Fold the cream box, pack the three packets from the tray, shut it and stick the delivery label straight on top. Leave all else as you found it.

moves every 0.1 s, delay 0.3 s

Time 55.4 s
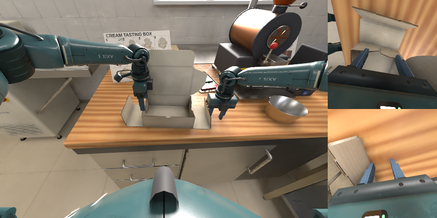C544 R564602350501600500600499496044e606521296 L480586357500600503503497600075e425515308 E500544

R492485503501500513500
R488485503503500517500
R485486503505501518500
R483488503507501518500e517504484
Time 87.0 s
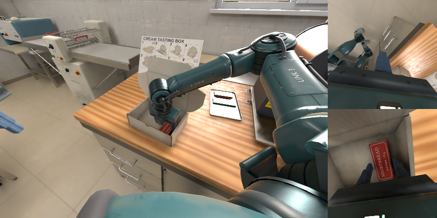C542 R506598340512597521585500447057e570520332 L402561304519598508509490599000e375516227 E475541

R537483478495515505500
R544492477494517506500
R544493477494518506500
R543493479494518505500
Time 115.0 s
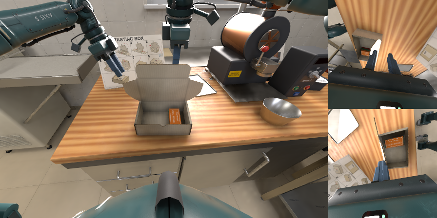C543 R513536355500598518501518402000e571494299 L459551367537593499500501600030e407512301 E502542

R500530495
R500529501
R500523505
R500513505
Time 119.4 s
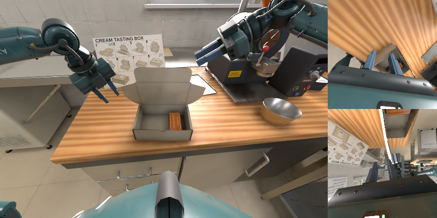C543 R530531351421559516499524403026e616521285 L455563340517595526575471559036e385516282 E502542

L515515488508515509500
L515514488508515508500
L516514488508514508500
L516515488508514509500
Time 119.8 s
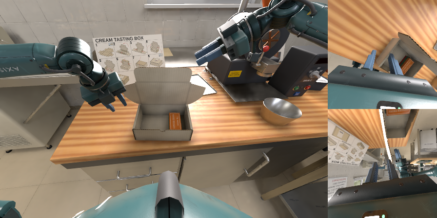C543 R530531351421559516499524403026e616521285 L462570335510593535589476538036e388515284 E502542

L515518490508514510500
L514521494507513509500
L511523502505510508500
L508525510503507507500
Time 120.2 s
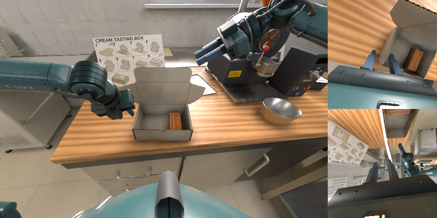C543 R530531351421559516499524403026e616521285 L469576330506589544598485516036e392515289 E502542

L505525514502504506500
L504523513501503505500e513505512
L502514507
L501505502500501501500
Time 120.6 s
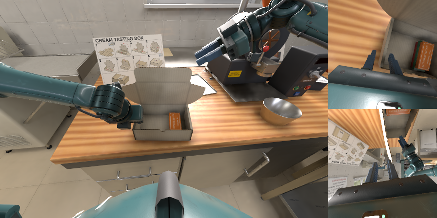C543 R530531351421559516499524403026e616521285 L473586332502587549600497502036e399517296 E502542

hold
L500499500500500500464
hold
hold
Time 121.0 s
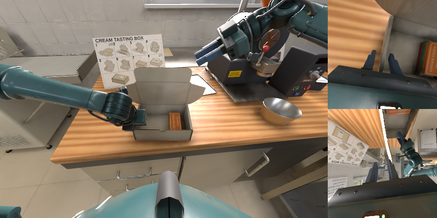C543 R530531351421559516499524403026e616521285 L474592334500587550600500499036e403519300 E502542

hold
hold
hold
hold
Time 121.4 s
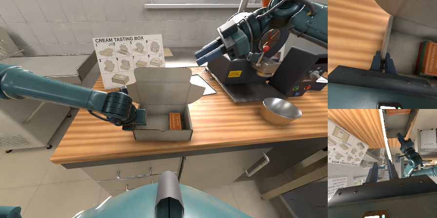C543 R530531351421559516499524403026e616521285 L474591334500587550600500500014e403519300 E502542

hold
L500500508
L500500515
L500501518
L500501516
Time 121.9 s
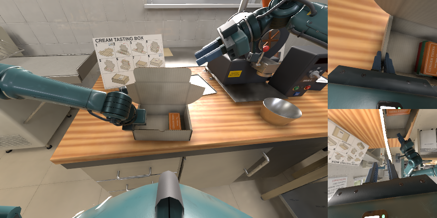C543 R530531351421559516499524403026e616521285 L474591334501587550600500499009e403519299 E502542

L499500510
hold
hold
hold
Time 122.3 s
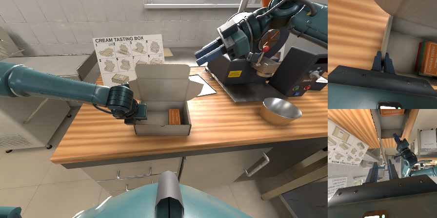C543 R530531351421559516499524403026e616521285 L474591341501587550600500499009e404519300 E502542

R490507500501500500500
R480514500503501500500
R476517501
R478515501502500500500e493500507
R480514502
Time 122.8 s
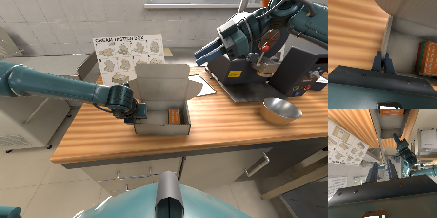C543 R528532351420558516499525403026e615521285 L474591342501587550600500499009e404519300 E502542

R483513503
R483513504
R485512504
R490507502
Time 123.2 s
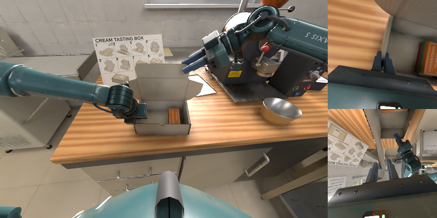C543 R518538351421558518498528404026e612522289 L474591342501587550600500499009e404519300 E502542

hold
hold
R500500500500500500474
hold
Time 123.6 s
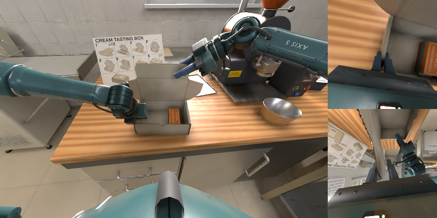C543 R512543353421558518498527404026e609523292 L474591342501587550600500499009e404519300 E502542

hold
hold
hold
hold
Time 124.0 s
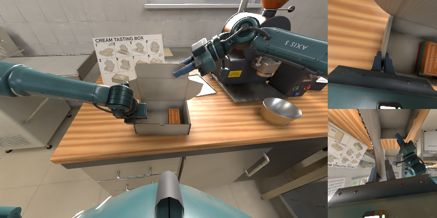C543 R512543353421558518498528404017e609523292 L474591342501587550600500499009e404519300 E502542

hold
hold
R501500501508500500500
R501500502516500500500
R501500502519500500500
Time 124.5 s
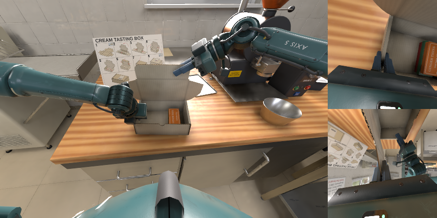C543 R512543353421558518498528404003e609523292 L474591342501587550600500499009e404519300 E502542

R500501503519500500500
R500501504519500500500 L500501500
R500502504520500500500
R501502504520500500500e508500492
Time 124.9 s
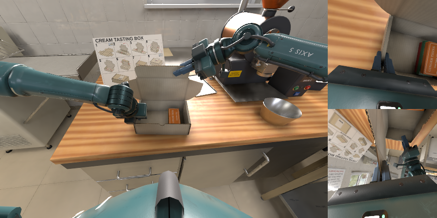C543 R512543354421553530498547412003e612524290 L474591342501587550600500499009e404519300 E502542

R501503505520500500500
R501503506520501500500
R501504506519501500500
R501505506519501500500
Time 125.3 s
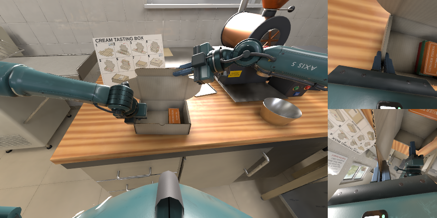C543 R512544355421543543499570429003e615525287 L474591342500587550600500500009e404519300 E502542

R501505506519500500500
R500506506519500500500
R500506506518500500500
R500507506518500500500
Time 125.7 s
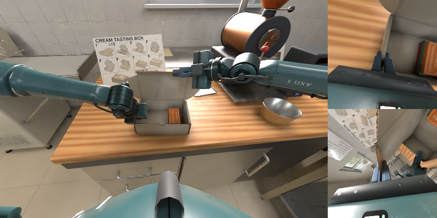C543 R512545357421529555499588452003e617526285 L474591342501587550600500499009e404519300 E502542

R500507507519500501500
R500508508519499501500
R500508508518499500500
R499508508518500500500
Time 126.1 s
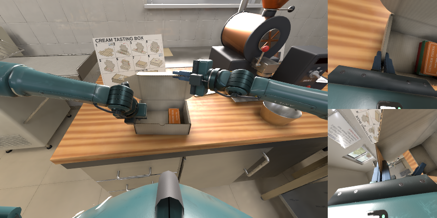C543 R513547359422514561500598478003e618540284 L474591342501587550600500499009e404519300 E502542

R500508509518500500500
R500509510518500500500
R500508509515500500500
R500503502502500501500
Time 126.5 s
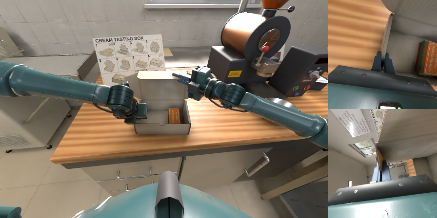C543 R513549362422496562501600507003e615557283 L474591342500587550600500500009e404519300 E502542

R500498495488500501500e506491499
R500496490481500501500e509486499
R500495488479500501500
R500496488480500501500
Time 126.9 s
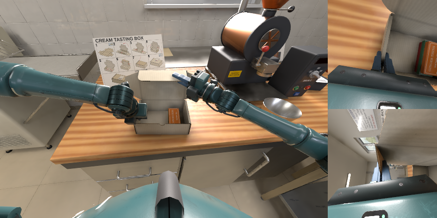C543 R513551364421487560501598522003e612566281 L474591342500587550600500500009e404519300 E502542

R500496490482500501500
R500496491482500501500
R500496491481500501500
R500496491481500501500
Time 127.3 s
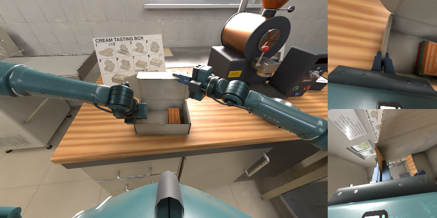C543 R512548358421506562500600491003e615559281 L474591342500587550600500500009e404519300 E502542

R500497491483500501500
R500498494490500501500
hold
hold
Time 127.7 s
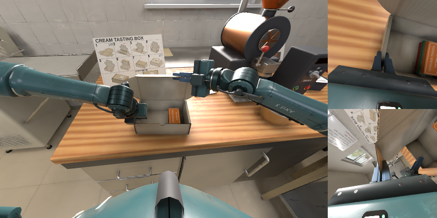C543 R512547355421521558500594466003e617552283 L474591342500587550600500500009e404519300 E502542

hold
R500500501500500500524 L500500501500500500523
hold
hold
R500499500500500501500 L500500500
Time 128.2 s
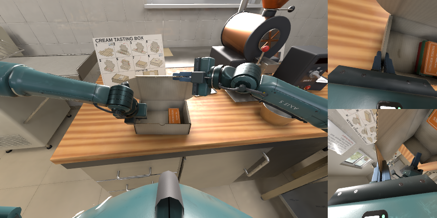C543 R512546353421525556500591458003e617550283 L474591342500587550600500500009e404519300 E502542

hold
hold
R509497493 L498491492500501499500
R526493479501500500500 L494475480500501495500
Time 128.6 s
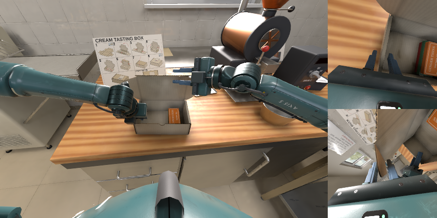C543 R512546353421525556499591458027e617550283 L474591342501587550600500500032e404519300 E502542

R538490473500501499504 L490466476499498491500
R540492477496503497500 L485469483496494489500
R536495488491505496500 L482478494494490488500
R530500499486507495500 L481484501494488488500
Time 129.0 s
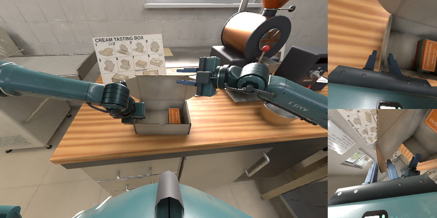C543 R517545349421525556499591458027e621549277 L473587338504587550600497499032e400517296 E502543

R527501504484508494500 L481486504494487488500
R526502506484508493500 L481487505493487488500
R524502506484508493500 L481487504493487488500
R521503506484508493500 L482486504494487488500
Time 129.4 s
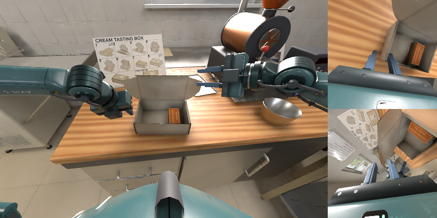C543 R533543343427536558500585448031e630543266 L465576334513588545597480512032e388517285 E502542

R518504507484508493500 L482486504494487489500
R514506509484507493500 L484487505493487489500
R508508510484506492500 L487487506493487489500e494500489
R503509512483505492500 L489487508493486490500e497497493
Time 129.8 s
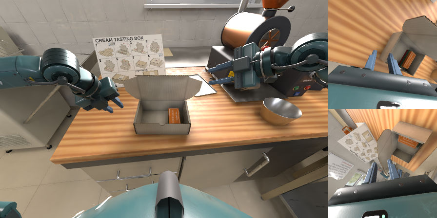C543 R543543346438556556500571429031e629539268 L457570335521589540588465533032e381520276 E502542

R499510513483504493500e480489528 L492486509492486491500e499497498
R496512514483504493500 L494487511492486492500e502497503
R493512514484504492500 L497487512492486492500e505494506
R492512514484504492500 L500487512492485493500e506494508
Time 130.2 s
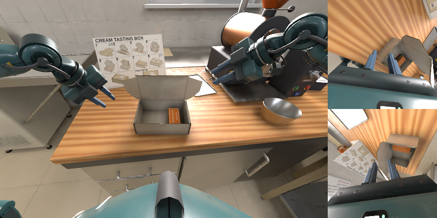C543 R547546350450574544499551414031e624535277 L451564338528589536573456553032e378520272 E502542

R494509511487503494500 L503487513492485494500e508493511
R497504505 L505487514491485494500
L506487515491485494500
L506487515491485494500
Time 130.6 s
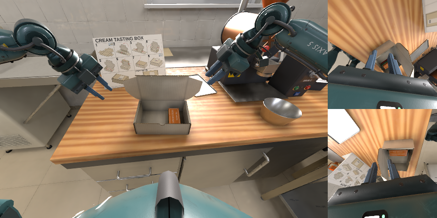C543 R545551355459587529499531405031e613531289 L450559342532590531557456570032e379518274 E502542

R500500500500500500500 L506487515492485494500
L506487515492485494500
L507488515491485494500
L508490516491485494500
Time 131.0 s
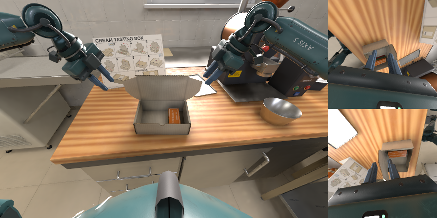C543 R544553357463590522498523403031e610530292 L452552349534591526532463587032e384515280 E502542

L510500514493488496500
L512516512496493498500
L510520508
L505511503500499499500
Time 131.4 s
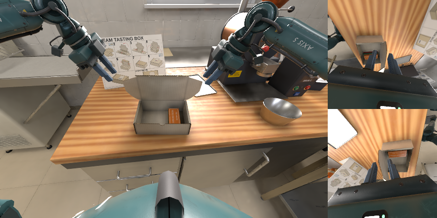C543 R544553357463590522498522403031e610530292 L455547356537590521508474596032e390512286 E502542

hold
L499500500
hold
R497508506498500500500 L504507504498499500500
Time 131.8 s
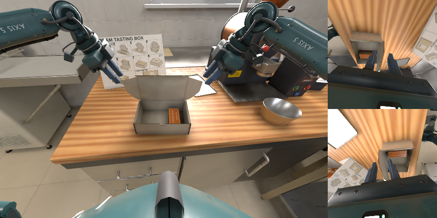C543 R544553357463590522498522403031e610530292 L459553359538590520502478598032e393513289 E502542

R492521514495500500500 L511520509495498500500e514501513
R490527517494500501500 L513526512494498500500
R492523511 L510522508
R494513503 L505513503
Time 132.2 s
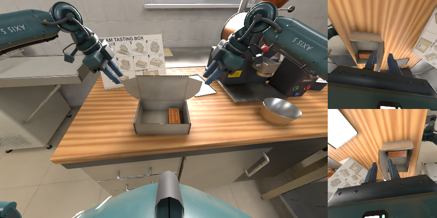C543 R544554358463591521498522402031e609531293 L459554360538590520501479598032e393514290 E502542

L502505499
hold
L500500500
R500500500500500500470 L500500500500500500468
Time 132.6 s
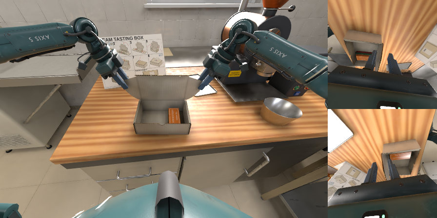C543 R540563362462591516498516401031e604534296 L464562363538591515499484599032e398515295 E502543

R500500500
hold
hold
hold
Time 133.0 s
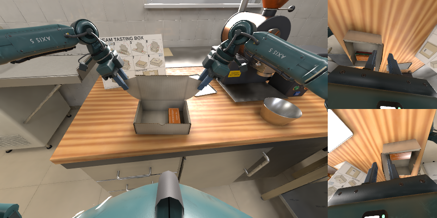C543 R540563362462591516498516401029e604534296 L464563363538591515499484599032e398515295 E502542

hold
R500500498500505500500 L500500499500495499500
R500501495500512502500 L501500495500488498500
R499501492500517502500 L501501492500483498500
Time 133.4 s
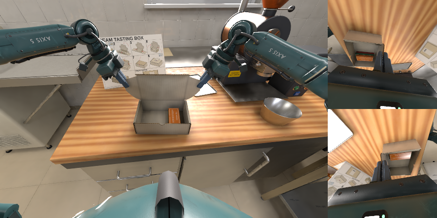C543 R540563362462591516498516401003e604534297 L464563363538591515499484599003e398515295 E502542

R498501491500519503500 L502501491500481497500
R497502492499519503500 L502501492500480497500
R497501492499519503500 L503501492500481497500
R496501492499519503500 L504501493500481497500
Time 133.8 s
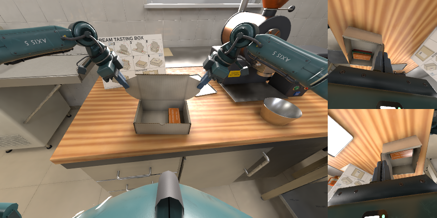C543 R540563361463590522483516403002e607534294 L464563361537590521484484597002e395515292 E502542

R496501492499519503500 L504501493500481497500e499490495
R495501492499519503500 L505501493500481497500
R494501493499519503500 L506500493500481497500
R494501494499519503500 L506500493500481497500
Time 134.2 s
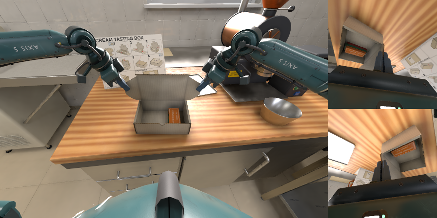C543 R539564357466589532455515412002e611535291 L465564358534589531456486589002e392513289 E502542

R493501494500519502500 L507500494500481497500
R493501494500519502500 L507501495501481497500
R492501494499519503500 L508500495501481498500
R492501495499518503500 L508500495500481498500
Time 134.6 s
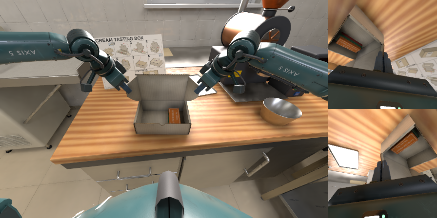C543 R537564354473587541431512428002e612535291 L467564355528588540432489573002e393509287 E502542

R492501495499518503500e490495508 L509500496500482497500
R491501496499518502500 L509500497501482497500
R491501497499519502500 L509500498501482498500e517489508
R491501497499518503500 L509499498501482498500e518489508
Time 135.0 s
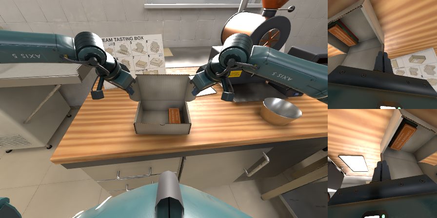C543 R534565352480586547415509448002e609534293 L470564353520587546416492553002e396506289 E502542

R491501498499518503500 L510499498501481498500e519491509
R490501498499518503500 L510500499501481497500e520492510
R490500499499518503500 L510500500501482497500
R492503497503514502500 L508502498505486498500
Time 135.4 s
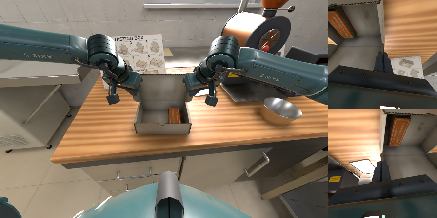C543 R530565351491585552403504477002e604532297 L473565351509586550403496524002e402502292 E502542

R495508492510507501500 L505507493512493499500
R498512488516501500500 L502510489518499500500
R499514487518499500500 L501512488519501501500
R499515488518499499500 L501514489519501501500
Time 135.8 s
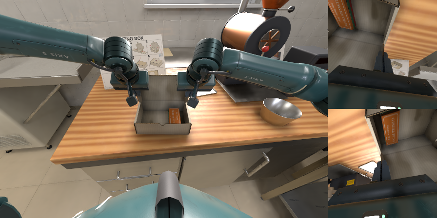C543 R527565350501584554400499503002e598532301 L477566350499585553400501497002e409499295 E502542

R499516489518499499500 L501515490519501501500
R498515491517499499500 L502514492518501501500e516514515
R499514492515499500500 L502513494516501501500e518514515
R498514493513499500500e492491505 L502512494514501501500
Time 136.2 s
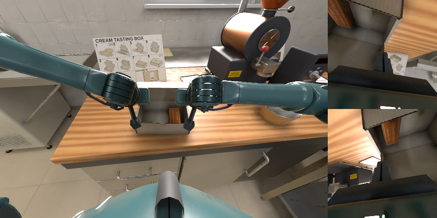C543 R527571345503566575400498505002e600537299 L477571346499567574400502496002e410502297 E502542

R498510495508499499500e492480507 L502508496510501501500
Re495487504
R499502499499498499500
hold
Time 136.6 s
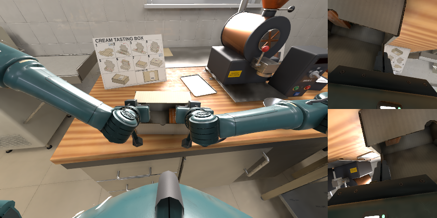C543 R527576342503546589400497505002e599541300 L477576342499547588400503497002e416508303 E502542

hold
L502500499500501501510
L502498496500501502500
L500494488498500503500
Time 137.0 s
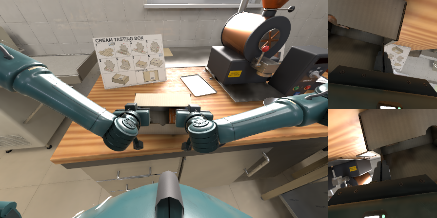C543 R527577342503543590400497504002e598537300 L477577342499544590400503497002e417509304 E502542

L499490481496500505500
L497494485493500509500
R501502500499501499500 L495499494490500513540
L494499500488503514540e499482491
